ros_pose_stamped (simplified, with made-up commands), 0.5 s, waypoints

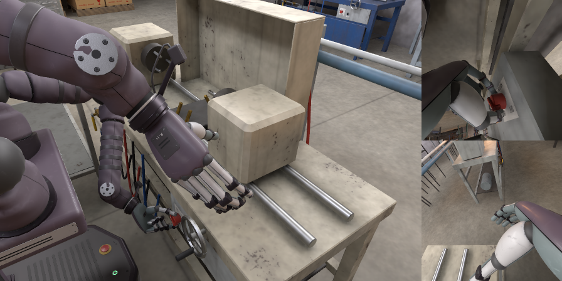R 419 -467 972, 73 4 -68, -19 -95 -25, 114, tips 15 -24 137, 21 109 141, 4 109 141, -13 110 136, -28 111 118. L 453 -118 458, 66 -73 16, 2 23 97, 15, tips 16 -19 139, 18 -61 141, 7 -37 66, -10 -37 57, -23 -35 52. Camera 176 -791 1301, 44 69 -57, 84 -54 0
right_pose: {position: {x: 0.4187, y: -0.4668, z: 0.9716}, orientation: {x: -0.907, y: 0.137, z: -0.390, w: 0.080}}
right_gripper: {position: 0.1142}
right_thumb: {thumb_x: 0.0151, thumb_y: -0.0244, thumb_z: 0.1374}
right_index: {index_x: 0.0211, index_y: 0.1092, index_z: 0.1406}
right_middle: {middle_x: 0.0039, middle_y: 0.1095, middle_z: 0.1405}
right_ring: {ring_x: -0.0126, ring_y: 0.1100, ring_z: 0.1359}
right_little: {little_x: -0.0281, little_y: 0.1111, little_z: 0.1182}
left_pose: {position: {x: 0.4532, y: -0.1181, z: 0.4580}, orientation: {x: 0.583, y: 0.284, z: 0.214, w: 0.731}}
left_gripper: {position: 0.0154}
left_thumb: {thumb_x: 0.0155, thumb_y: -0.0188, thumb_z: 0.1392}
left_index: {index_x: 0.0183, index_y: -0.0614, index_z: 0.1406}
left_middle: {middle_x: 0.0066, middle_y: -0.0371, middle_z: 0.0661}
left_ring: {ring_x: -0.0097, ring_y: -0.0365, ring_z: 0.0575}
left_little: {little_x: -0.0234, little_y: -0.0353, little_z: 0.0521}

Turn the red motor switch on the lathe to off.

right_pose: {position: {x: 0.4191, y: -0.4661, z: 0.9717}, orientation: {x: -0.907, y: 0.136, z: -0.390, w: 0.080}}
left_pose: {position: {x: 0.4387, y: -0.1150, z: 0.4567}, orientation: {x: 0.588, y: 0.279, z: 0.225, w: 0.725}}
left_gripper: {position: 0.0312}
left_thumb: {thumb_x: 0.0152, thumb_y: -0.0083, thumb_z: 0.1392}
left_index: {index_x: 0.0156, index_y: -0.0726, index_z: 0.1407}
left_middle: {middle_x: 0.0066, middle_y: -0.0361, middle_z: 0.0733}
left_ring: {ring_x: -0.0087, ring_y: -0.0346, ring_z: 0.0637}
left_little: {little_x: -0.0224, little_y: -0.0323, little_z: 0.0591}
